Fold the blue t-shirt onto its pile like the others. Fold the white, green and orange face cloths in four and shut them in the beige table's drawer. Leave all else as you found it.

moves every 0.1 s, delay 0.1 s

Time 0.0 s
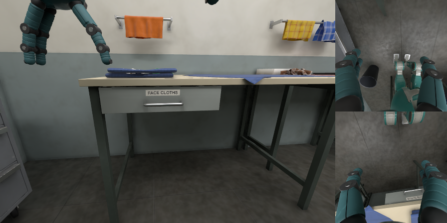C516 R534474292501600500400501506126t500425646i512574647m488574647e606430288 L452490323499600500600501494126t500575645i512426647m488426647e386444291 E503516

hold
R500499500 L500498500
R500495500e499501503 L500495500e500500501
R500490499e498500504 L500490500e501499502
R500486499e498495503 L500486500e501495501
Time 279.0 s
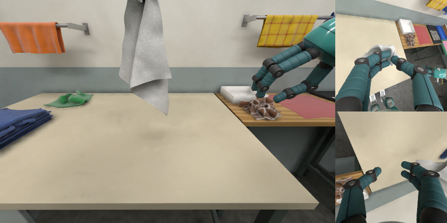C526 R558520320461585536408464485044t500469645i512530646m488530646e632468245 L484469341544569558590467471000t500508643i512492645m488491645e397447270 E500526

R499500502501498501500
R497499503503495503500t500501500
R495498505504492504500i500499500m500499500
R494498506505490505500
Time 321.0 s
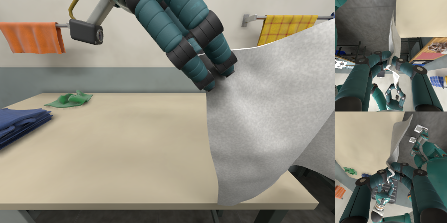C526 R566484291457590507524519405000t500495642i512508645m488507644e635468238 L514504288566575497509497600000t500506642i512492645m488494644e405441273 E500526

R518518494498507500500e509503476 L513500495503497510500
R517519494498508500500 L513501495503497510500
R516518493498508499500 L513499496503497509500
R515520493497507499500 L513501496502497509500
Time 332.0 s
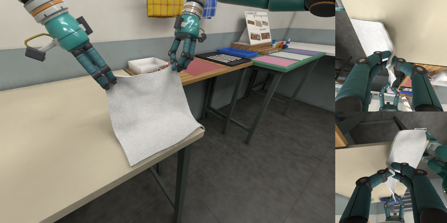C534 R509531364471592473556493418000t500496642i512508645m488507644e571484322 L462532332536592516444507583000t500505642i512492645m488494644e430463251 E466534

R504515493508501506500 L504514494509500505500
R506514492510501507500e536511489 L504514491510499507500
R507511491510500507500 L506511490510500507500
R508509488510500507500 L508510488510500507500e495478495
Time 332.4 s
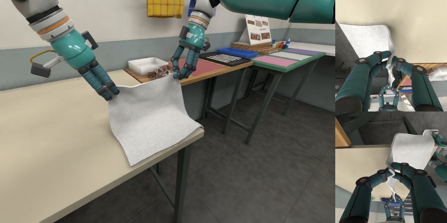C534 R511536362463592485556509417000t500496642i512508645m488507644e583490318 L464538329527592529444491582000t500505642i512492645m488494644e423460247 E466534

R509509486510500507500 L509509486510500507500
R510508486509500507500 L509508485509500506500
R511508486509500507500 L510509484509500506500
R510509486509500507500 L509510485509500506500
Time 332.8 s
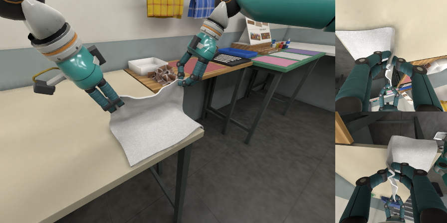C534 R515540356454589499554526420000t500496642i512508645m488506644e598493312 L467542324518589542446473580000t500505642i512492645m488494644e423450246 E466534

R510509486509500507500 L509510485508500506500
R509511487509500506500 L509512485508500506500
R509511487509500506500 L509512487508499506500
R509511487508500506500 L508511488509499506500
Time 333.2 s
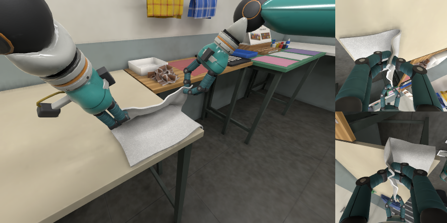C534 R518545350446583511551543425000t500496642i512508645m488506644e611494303 L471547317510584554450458576000t500505642i512492645m488494644e426446247 E466534

R509511488508500506500 L508511488509500506500e494523500
R508512487509500506500 L508512488509500506500e498523501
R508512487509500506500 L508512488509500506500e501524502
R509512487508500506500 L509512488509500506500e503524503
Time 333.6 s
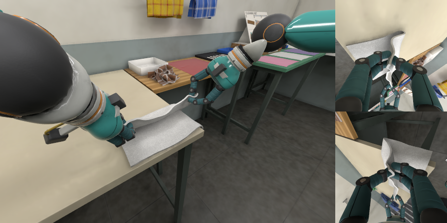C534 R522550345439576521546557432000t500496642i512508645m488506644e620496294 L475551312503576565454444569000t500506642i512492645m488494644e423457247 E466534

R509512488508500505500 L508512488508500505500t500479487e504522503
R507510490506500504500e511501485 L506509490506500504500
R505506493504500503500e508497492 L506507493504500503500e508509504
R504505494504500502500e506497494 L513508492503501502500e540480519
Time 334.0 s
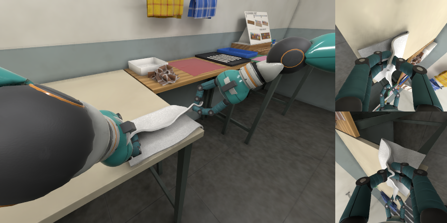C534 R525554340433569529542567438000t500496642i512508645m488506644e626498286 L478555308498569572458434562000t500506642i512492644m488494644e425466248 E466534

R504507494504500503500e506498493 L507508492503500503500e578451529
R506506494504500503500e506499492 L497503496505498505500e575458520
R506508493504500503500e506501490 L497505495505498504500e547488509
R503506493504500503500e505501491 L501506494503499503500e524503505
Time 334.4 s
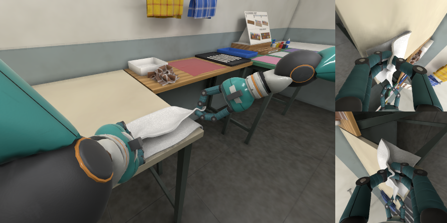C534 R527557337431564533539572442000t500496642i512508645m488506644e628497282 L480558305495564577462428558000t500506642i512493644m488494644e449453256 E466534

R502503495504500502500e504500494 L502504496503499503500
R502502497502500501500 L502502498
hold
hold
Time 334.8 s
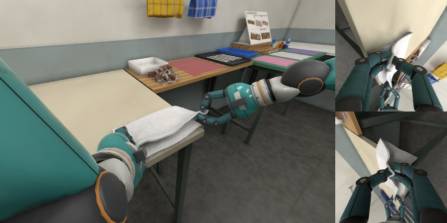C534 R528557336429561535537575445000t500496642i512508645m488506644e631497280 L481559303493561579463425555000t500506642i512493644m488494644e456454258 E466534

hold
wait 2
R503501497498500499500 L502502496498500498500
R505503494496500498500t500518489i500483492m500486493e502488505 L504503492496500497500t500481489i500515493m500515493
R504503493496500497500t500514493i500487495m500489495e501485508 L504502493496501497500t500485492i500512495m500512495
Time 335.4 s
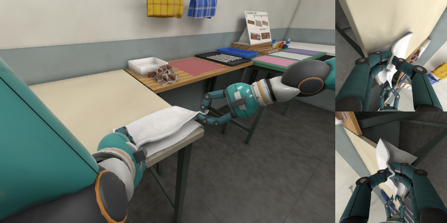C534 R529558335429562535537574444000t500496642i512508645m488506644e631496280 L482559303493562578462426555000t500506642i512493644m488494644e455454258 E466534

R503501495497500497500t500512494i500488496m500491496e501487507 L503501495497501498500t500486493i500511495m500511495
R503501497t500508496i500492497m500494497e501491504 L501501496498500498500t500491496i500508497m500507497
R502500499498500499500t500497500i500500499m500502500e501495502 L500500498499500499500t500501500i500499500m500498500
Rt500490503i500505501m500507502e500498501 L500499499t500509503i500494502m500493502e494500499
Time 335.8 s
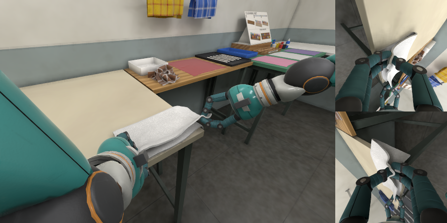C534 R530559333432566532540570441000t500495643i512508645m488506645e631491282 L483560300496566575460430559000t500506643i512492645m488494645e454454257 E466534

R501500499t500489503i500506501m500508502 L501500498499500499500t500511503i500493502m500492502e490503499
R501499499t500487503i500509502m500510502 L501499499499500499500t500513503i500491502m500490502e490503499
R501499498499500500500t500493501i500506501m500506501 L501500498t500506501i500495501m500494501e490503499
R501499498t500495500i500505500m500505500 L501499498499500500500t500505500i500492500m500495500e490503498
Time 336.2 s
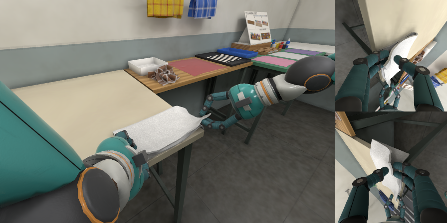C534 R531559332432567531540569440012t500485645i512514646m488514647e632490282 L483560300497567575459431560012t500516646i512487646m488486647e451454257 E466534

R502499498499500499500i500504500m500503500 L502499497499500499500i500492500e491503498
R504498495 L503499494499500499500i500492500m500498499e491503498
R506497493498500499500t500499500m500502500 L503498492498500499500i500493501m500498500e491503498
R507497493t500499500 L504497491i500493501e491502498
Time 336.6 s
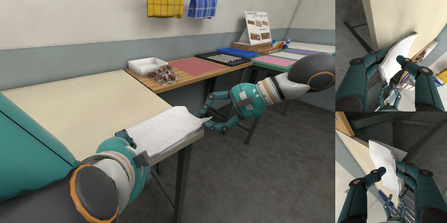C534 R532558331433568530541568439022t500480645i512519647m488519647e632489282 L484560298497568574459432561022t500520646i512482646m488481647e447456256 E466534

R507497492499500499500t500499500 L505497490499500499500t500501500e492504499
R507497492499500499500 L505497491i500500501m500499500e493504499
R507497493t500499500i500501500m500501500 L505497491499500499500i500503500e493504498
R507496493499500500500 L504497491e493504498
